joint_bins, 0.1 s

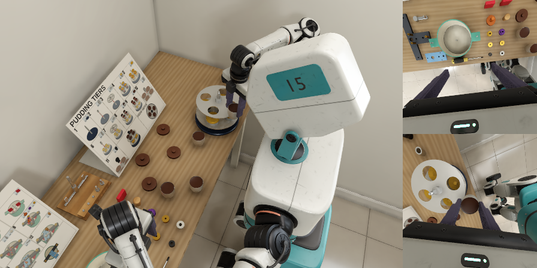R joints 140 70 -117 134 -65 93 1, 300 -272 182, 1 1 -100, -86 51 0, 52. L joints 130 75 -98 110 112 -115 39, 346 379 261, 0 0 -100, 0 -100 0, 128. Torso joints 299. Base. Camera 110 541 1123, 22 -55 -80, -92 -38 1

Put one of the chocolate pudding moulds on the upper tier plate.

130 141 130 122 124 141 115 84 128 128 128 128 128 128 128 255 128 128 128 128
